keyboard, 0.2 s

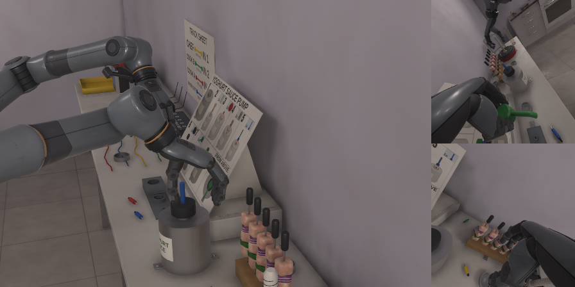R -57 522 1061, 0 100 1, 99 0 11, 62, tips 17 7 124, 27 86 125, 6 86 124, -16 86 121. L -180 528 1456, 0 100 1, -55 -1 83, 26, tips 17 -24 123, 25 -67 125, 6 -66 125, -14 -59 121. Camera 1600, -1 36 93, 100 3 0

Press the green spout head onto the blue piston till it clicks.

R> d1 f3 s3 x1 L> d17 r10 s43 q4 x15
